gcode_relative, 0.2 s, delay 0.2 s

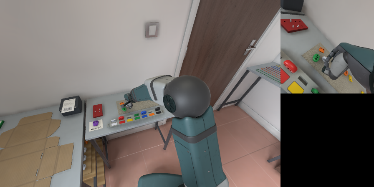R 533 328 56, 0 2 -100, 85 53 1, 0, tips 18 36 106, 19 52 107, 6 44 68. Base. Head 7 44. Camera 22 183 683, 71 9 -69, 12 -99 0

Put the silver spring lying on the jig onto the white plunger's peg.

G91 G1 X-19.5 Y16.6 Z3.2 A-9.6 B-8.0 C20.3 S0.0
